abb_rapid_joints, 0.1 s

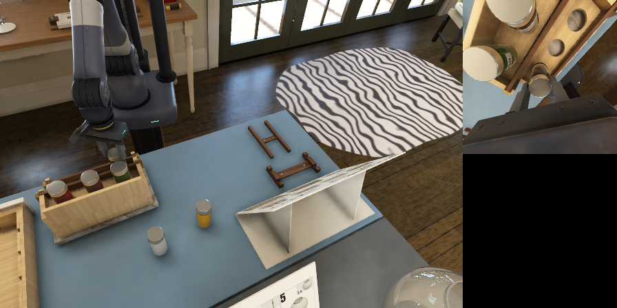R joints 4 23 103 0 54 18, 427 -26 147, 0 0 -100, -38 -92 0, 42. Torso joints 542. Base. Camera 1051 166 820, -63 18 -75, 21 98 5
MoveAbsJ [4.1,22.8,103.4,0.0,53.6,18.4], vmax, fine, tool0;
g_MoveTo 42.1;
Set_torso [541.5];
Set_base [0.0,0.0,0.0];

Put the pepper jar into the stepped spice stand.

MoveAbsJ [4.0,23.3,103.7,0.0,52.8,18.1], vmax, fine, tool0;
g_MoveTo 32.2;
Set_base [0.0,-0.1,0.0];
